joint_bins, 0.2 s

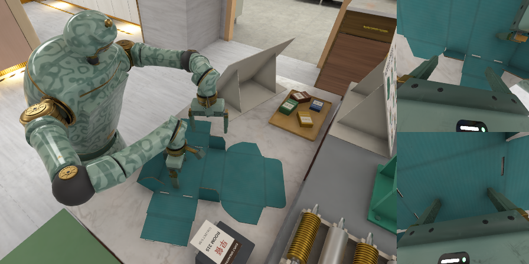R joints 123 38 -97 106 124 -102 91, 587 -156 15, 4 0 -100, 15 -99 0, 110. L joints 117 7 -71 75 126 -128 29, 650 -1 106, 12 -7 -99, -98 -14 -11, 110. Torso joints 53. Base. Camera 799 -593 702, -22 67 -71, 95 31 0

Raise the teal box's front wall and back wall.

128 128 128 128 128 128 128 255 111 127 129 124 101 140 113 255 128 128 128 128
